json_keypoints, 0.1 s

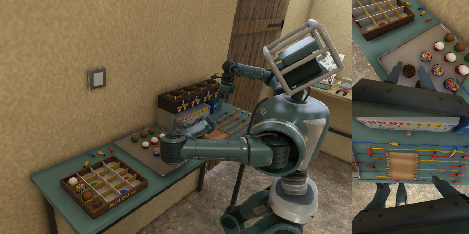R 357 -302 177, 0 -1 -100, 0 -100 1, 110. L 453 104 62, 61 28 -74, 43 -90 1, 43. Base. Camera 51 992 731, 36 -82 -45, -89 -45 10
{"right": {"points": [357.4, -300.9, 297.3, 356.9, -236.8, 176.8, 357.1, -366.8, 177.8]}, "left": {"points": [379.8, 70.4, 151.1, 466.5, 76.0, 62.5, 439.0, 132.9, 61.8]}, "base": [0.0, 0.0, 0.000]}

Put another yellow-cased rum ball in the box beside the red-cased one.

{"left": {"points": [379.7, 70.5, 145.1, 468.0, 72.8, 56.6, 437.5, 136.1, 55.7]}, "base": [0.0, -0.2, 0.000]}
